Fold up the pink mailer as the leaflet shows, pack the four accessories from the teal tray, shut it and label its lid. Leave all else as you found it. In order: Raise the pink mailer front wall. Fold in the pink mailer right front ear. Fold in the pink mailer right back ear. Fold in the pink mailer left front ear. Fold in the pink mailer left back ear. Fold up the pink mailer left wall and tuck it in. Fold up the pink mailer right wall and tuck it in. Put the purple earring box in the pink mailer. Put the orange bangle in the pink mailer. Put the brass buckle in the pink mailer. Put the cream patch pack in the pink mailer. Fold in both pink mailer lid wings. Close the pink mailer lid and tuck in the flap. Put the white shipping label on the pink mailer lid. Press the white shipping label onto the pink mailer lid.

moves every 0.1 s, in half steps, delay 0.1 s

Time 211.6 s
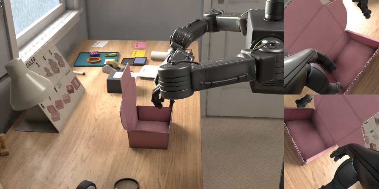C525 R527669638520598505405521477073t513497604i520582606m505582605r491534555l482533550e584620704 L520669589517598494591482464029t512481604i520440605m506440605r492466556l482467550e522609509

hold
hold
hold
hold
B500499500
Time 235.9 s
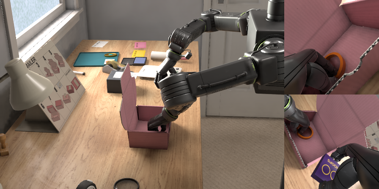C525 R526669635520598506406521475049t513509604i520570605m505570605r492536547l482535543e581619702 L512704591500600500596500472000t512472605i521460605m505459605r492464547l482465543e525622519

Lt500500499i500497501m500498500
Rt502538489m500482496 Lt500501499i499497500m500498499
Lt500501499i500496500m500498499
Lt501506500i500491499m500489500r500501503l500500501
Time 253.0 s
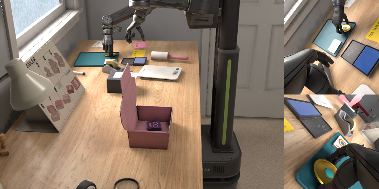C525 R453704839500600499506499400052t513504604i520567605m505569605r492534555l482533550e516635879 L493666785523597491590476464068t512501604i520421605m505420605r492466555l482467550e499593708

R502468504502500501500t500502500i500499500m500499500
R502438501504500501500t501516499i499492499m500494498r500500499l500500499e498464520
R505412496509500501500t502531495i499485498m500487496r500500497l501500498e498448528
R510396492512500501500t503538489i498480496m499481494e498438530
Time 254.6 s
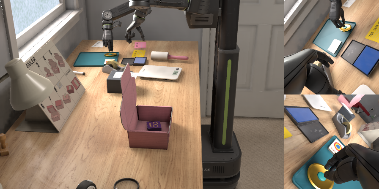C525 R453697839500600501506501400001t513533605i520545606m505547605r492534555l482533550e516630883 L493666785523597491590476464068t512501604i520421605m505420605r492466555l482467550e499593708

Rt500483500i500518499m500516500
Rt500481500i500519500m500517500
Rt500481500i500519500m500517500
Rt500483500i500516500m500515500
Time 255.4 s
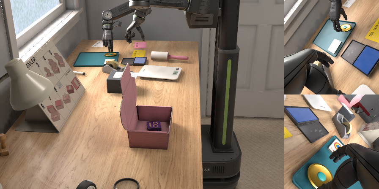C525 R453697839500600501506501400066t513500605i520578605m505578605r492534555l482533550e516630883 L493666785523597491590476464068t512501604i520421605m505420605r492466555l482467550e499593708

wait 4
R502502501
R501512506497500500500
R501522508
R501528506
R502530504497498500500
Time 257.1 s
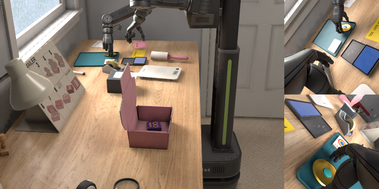C525 R453703840499600500506500400069t513497604i520578605m505579605r492534555l482533550e515634880 L493666784522597491590476464068t512501604i520421605m505420605r492466555l482467550e499593708

R503510502
R502502504t500507501
R503500500
R503502495t500507501
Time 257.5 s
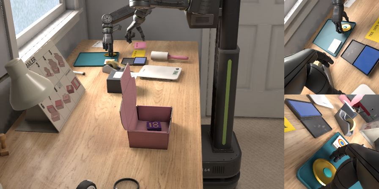C525 R453702840499600500506500400068t513498604i520578605m505579605r492534555l482533550e516634880 L493666785523597491590476464068t512501604i520421605m505420605r492466555l482467550e499593708

R505508493
R505514493t499507501
R503516495t500508501
Rt500510501
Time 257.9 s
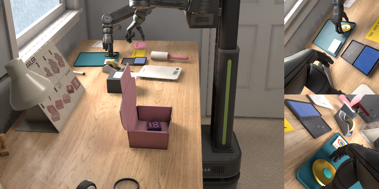C525 R453703839499600500506500400070t513496604i520578605m505579605r492534555l482533550e516634880 L493666785522597491590476464068t512501604i520421605m505420605r492466555l482467550e499593708

Rt500512501
Rt500513501
Rt500514501
Rt500514501
R506512499t500511501i500498500m500497500
R504506498i500497500
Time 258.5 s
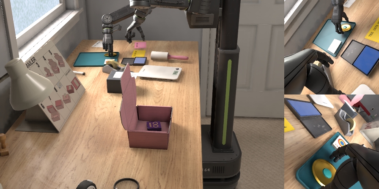C525 R452703839499600501506501400070t513496604i520578605m505579605r492534555l482533550e515634879 L493666785522597491590476464068t512501604i520421605m505420605r492466555l482467550e499593708

R504498498t500523501i499491501m500491500r500500498l501500498
R504492498t502537497i499485500m500485498
R504488498t502540495i499484499m500485497r500500497l501500498
Rt500490499i501507499m500507500r500500502l500500501
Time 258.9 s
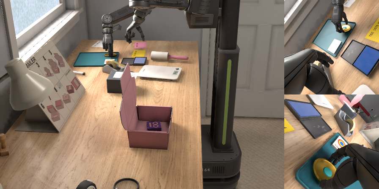C525 R453702839500600499506499400039t513517605i519567606m505569605r492534553l482533548e516634880 L493666785523597491590476464068t512501604i520421605m505420605r492466555l482467550e499593708

Rt499483499i501511499m500508500r500500502
R504502498t499481499
R502510497t500493500i500503500m500503500r500500501l500500501
R502518497
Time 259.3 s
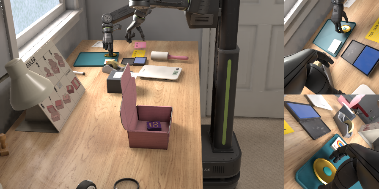C525 R453702839500600498506498400063t512501604i520577605m505577605r492534555l482533549e516634881 L493666785523597491590476464068t512501604i520421605m505420605r492466555l482467550e499592708

R502518497t500502500m500499500
Rt500502500
hold
hold
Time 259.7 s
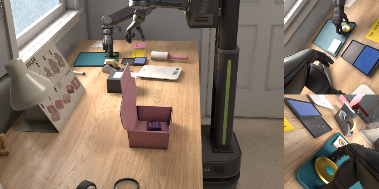C525 R453704839500600498506498400062t513502604i520576605m505576605r492534556l482533550e516635879 L493666785523597491590476464068t512501604i520421605m505420605r492466555l482467550e499593708

hold
Rt500503500i500499500m500499500
Rt500507500i500495500m500495500
hold
R503502500t500507500i500495500m500495500
Rt500507500i500495500m500495500
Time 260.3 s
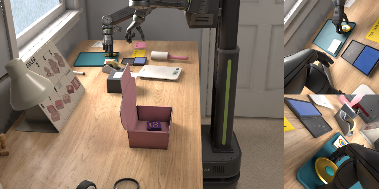C525 R453704839500600498506498400056t512504604i520572605m505572605r492534556l482533550e516635879 L493666785523597491590476464068t512501604i520421605m505420605r492466555l482467550e499593708

Ri500495500m500495500
Rt500507501i500495500m500495500
Rt501508501i500498500m500498500
Rt501518499i499494499m500494499r500500498l500500498
Rt502527496i499490499m500490498l501500498
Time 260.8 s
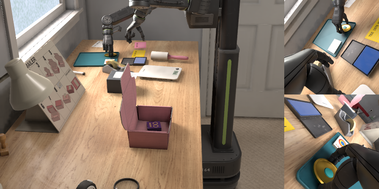C525 R453704839500600498506499400050t512505604i520568606m505568605r492534556l482533550e516635879 L493666785523597491590476464068t512501604i520421605m505420605r492466555l482467550e499593708

Rt502528495i499489498m500489497r500500497
Rt502528495i499488498m499488497l501500498
Rr500500498
Rr500500498l500500498
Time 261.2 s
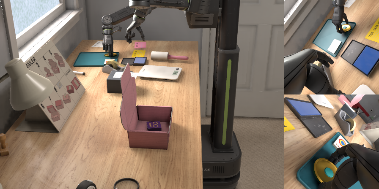C525 R453704839500600499506499400048t512507604i520567605m505568605r492533552l483533547e516635879 L493666785523597491590476464068t512501604i520421605m505420605r492466555l482467550e499593708

R504498498m500488497r500500498l500500498
R504494498
R503488500r500500498l500501498
R503480500
R503466500502500501500
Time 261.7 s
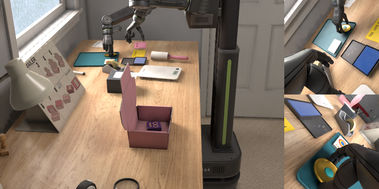C525 R453704839500600498506498400048t512508604i520567605m505568605r492533550l482533545e516635880 L493666785523597491590476464068t512501604i520421605m505420605r492466555l482467550e499593708

R504452498504500501500r500501499l500501499e494470515
R502436497507500500500
R505424496507500500500
R512422494509500501500t501527495r499501499l500501499
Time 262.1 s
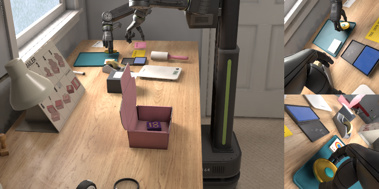C525 R453697839500600500506500400048t512508604i520567605m505568605r492534548l482534543e516631883 L493666785523597491590476464068t512501604i520421605m505420605r492466555l482467550e500593708

R520428492507506500500
R524442490508520499500
R527456490507534497500
R530464489505542496500r500501499
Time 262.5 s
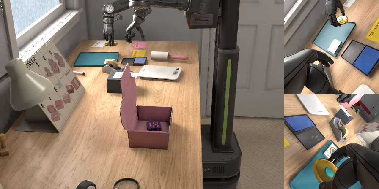C525 R455685838499600505503505400048t512508604i520567605m505568605r491535548l482535543e518625888 L493666785523597491590476464068t512501604i520421605m505420605r492466555l482467550e500593708

R535470488505546496500e526472536
R539472486505546496500e529472535
R543476484505546496500e525474530 L496502502
R544478482503546495500e525476527 L479508512500496503500
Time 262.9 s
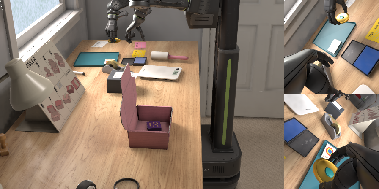C525 R460680836503600509478509403048t512508604i520567605m505568605r491536547l482535542e523620895 L493666785523597491590476464068t512501604i520421605m505420605r492466555l482467550e499593708

R544478482503548495500 L456516528501490506500
R543478484503548495500 L430526544503484510500
R543478484505548496500 L411534557504480512500
R543478484505546496500 L399540563502478514500
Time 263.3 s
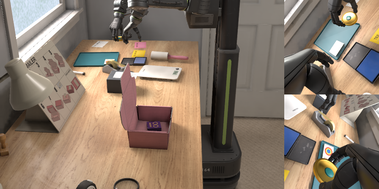C525 R467677834507599510456512411048t512508604i520567605m505568605r491536547l482535542e527616899 L488668788522597492591477467068t512501604i520421605m505420605r492466555l482467550e498595713

R544478482505546496500 L395542566502478514500e481540587
R544478482505548496500 L395544566504478515500e485542587
R544478482505548496500 L399550561506478516500e489548585
R543478484505548496500 L405564551505476518500e496560583
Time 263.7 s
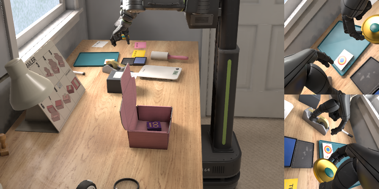C525 R475673831512599510432516429048t512508604i520567605m505568605r491536547l482535542e530614902 L469676800516599495596484479068t512501604i520421605m505420605r492466555l482467550e494601726

R541478483505548496500 L417576537503478517500e500568576
R541478483505546496500 L438576522502480514500e505564559
R538480485504542498500 L458564512504486512500e507550539
R525476481 L478548504e505536538
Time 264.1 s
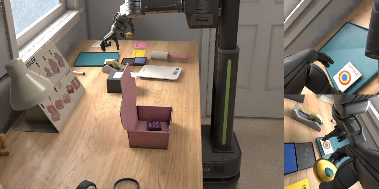C525 R482671830518598509415520452048t512508604i520567605m505568605r491536547l482535542e531613902 L455686807509600501599491490068t513501604i520421605m505420605r492466555l482467550e494611737

R512482486503512502500 Le504522532
hold
hold
hold
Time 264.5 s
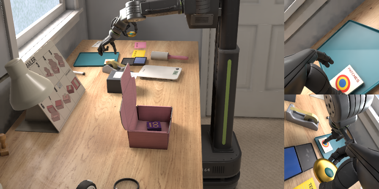C525 R485669828519598507410520462048t512508604i520567605m505568605r491536547l482535542e530613902 L451692808508600503600493494068t513501604i520421605m505420605r492466555l482467550e494615739

R506494512503500500500
R511494530501504498500 L504504501
R514496546501506498500 L503520500495498511500
R517498549500508500500 L501538498497498515500
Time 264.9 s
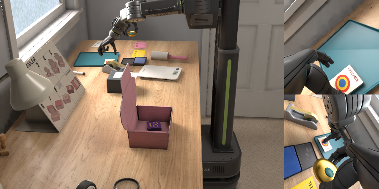C525 R485668830519598508409520463048t512508604i520567605m505568605r491536547l482535542e532612903 L451693808507600502600493494068t513501604i520421605m505420605r492466555l482467550e494615740

R513500534 L500544497498498513500
R507498517 L500540497
L500534497
L500528497
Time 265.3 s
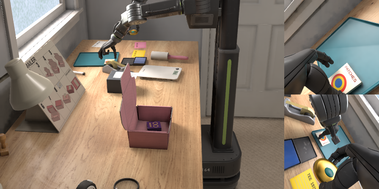C525 R487669836519598507408520466048t512508604i520567605m505568605r491536547l482535542e538612907 L451699808500600500600500495068t513501604i520421605m505420605r492466555l482467550e495620742

L500520497e506526502
L498510499e506524499
L494502498
L494500498
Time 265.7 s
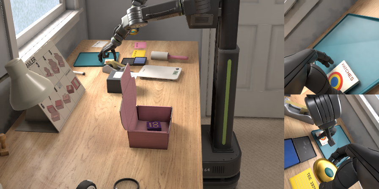C525 R487668837519598507408521466048t512508604i520567605m505568605r491536547l482535542e538612907 L450703808500600500600500496068t513501604i520421605m505420605r492466555l482467550e496624743

L498500499
L504504498
L504506498
L504508498
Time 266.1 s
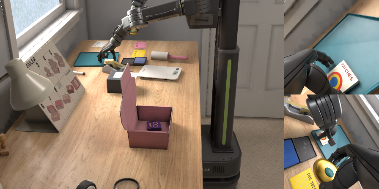C525 R487668837519598507408521466048t512508604i520567605m505568605r491536547l482535542e538612907 L450703808500600500600500496068t513501604i520421605m505420605r492466555l482467550e497625743

hold
hold
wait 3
R501500496 Lm500500501
hold
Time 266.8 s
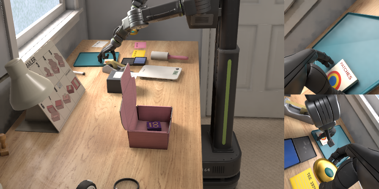C525 R487668837519598507408521466048t512508604i520567605m505568605r491536547l482535542e538612907 L450704808499600500600501496068t512501604i520421605m505420605r492466555l482467550e497626743

hold
hold
Lt500497500i500502500m500503500
Lt500495500i500505500m500505500
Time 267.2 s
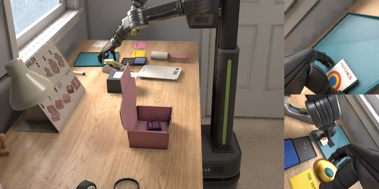C525 R487669836519598507408521466048t512508604i520567605m505568605r491536547l482535542e538612907 L450704808499600500600501496068t512501604i520421605m505420605r492466555l482467550e497625743

Lt500495500
Lt500495500i500505500m500505500
Lt500494500i500505500m500505500
Li500505500m500505500
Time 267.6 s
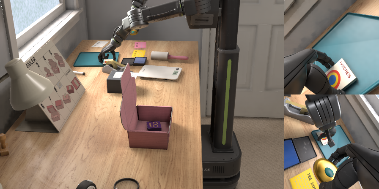C525 R487669836519598507408521466048t512508604i520567605m505568605r491536547l482535542e538612907 L450704808499600500600501496059t513497604i520427605m505424605r492466555l482467550e497625743

Lt500494500i500505500m500505500
Lt500498500i500505500m500505500
Lt500499500i499500500m500505500
Lm500505500
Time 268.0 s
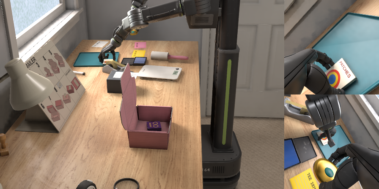C525 R487669836519598507408521466048t512508604i520567605m505568605r491536547l482535542e538612907 L450704808499600500600501496053t512495604i520430605m505429605r492466555l482467550e497625743

Lt500494500i499502500m500501500
L502500497t501483499i500508499m500506499r500500498l500500499
L502496497t502473497i499513499m500510498l500500498
L502490497t502471495i499514498m500513497r500500497l501500498
L501486498t502471495i499515498m499514497l501499498
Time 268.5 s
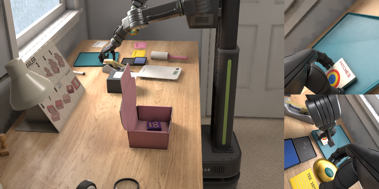C525 R487669836519598507408521466048t512508604i520567605m505568605r491536547l482535542e538612907 L450704808499600500600501496049t513493604i520431605m505431605r492466554l482467548e497625743

L501474498i499516498r500500498l501499498
L501458498501500498500r500500498l500500498
L501440498501500496500m500514497r500500498l500500498
L501426498500500493500
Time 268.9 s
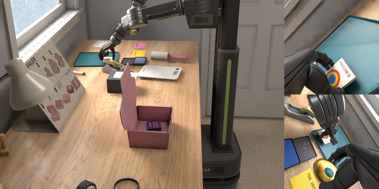C525 R487669836519598507408521466048t512508604i520567605m505568605r491536547l482535542e538612907 L450699808500600500600500496049t512493605i520431605m505431605r492466551l483467546e496623742

L504418498499500492500i499515498r500500498l500500498e492448484
L509412494500500490500e490444486
L525414486500504490500r499500498l500499499e492444470
Re497494498 L547420475498510489500e495444452
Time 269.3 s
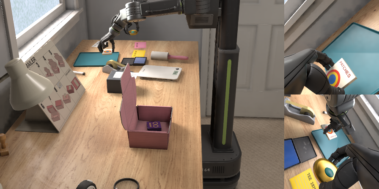C525 R487669836519598507408521466048t512508604i520567605m505568605r491536547l482535542e538612907 L451686808505600500600495496049t513493605i520432605m505431605r492466549l482467544e494616739

L572432460498518486500e498450433
Re497494498 L596446447496522485500t501471494r500499499l500499499e504454422
L610456441496526485500e508462415
L618462436496528485500e513464416
